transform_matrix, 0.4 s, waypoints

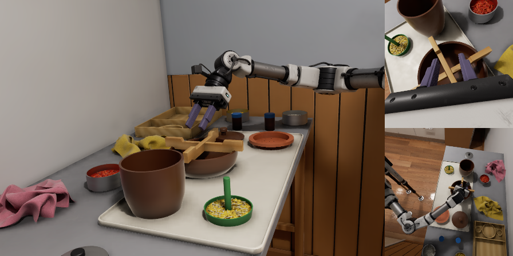R 748 357 137, -5 73 -68, 100 6 -1, 40. Camera 92 984 375, 71 -66 -26, -69 -71 -8
matrix: -0.035 0.998 -0.052 0.748 0.678 0.062 0.732 0.357 0.734 -0.010 -0.679 0.137; gripper: 0.040

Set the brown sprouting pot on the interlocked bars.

matrix: 0.278 0.921 0.273 0.733 0.638 -0.390 0.664 0.458 0.718 -0.010 -0.696 0.160
